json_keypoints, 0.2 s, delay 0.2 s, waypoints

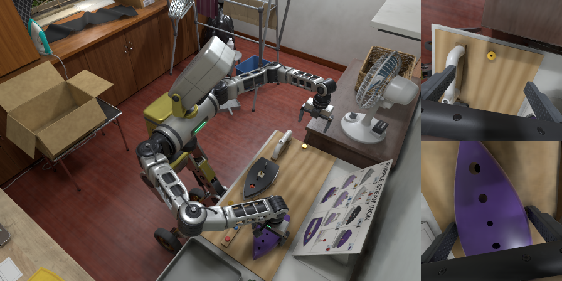R 517 -123 25, 0 0 -100, -100 0 0, 110. L 462 394 171, 0 0 -100, 100 -2 0, 110. Base. Camera 602 -630 1065, -39 56 -74, 82 57 0
{"right": {"points": [516.9, -123.4, 144.8, 582.1, -123.2, 24.9, 452.1, -123.6, 24.7]}, "left": {"points": [461.9, 394.1, 290.7, 527.3, 392.8, 170.9, 397.3, 395.5, 170.5]}, "base": [0.0, 0.0, 0.000]}

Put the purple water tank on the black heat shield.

{"right": {"points": [517.0, -123.5, 145.6, 574.4, -123.3, 25.8, 460.4, -123.6, 25.4]}, "left": {"points": [461.2, 395.0, 291.1, 526.4, 393.2, 171.2, 396.4, 395.5, 170.9]}, "base": [0.0, -0.1, 0.000]}
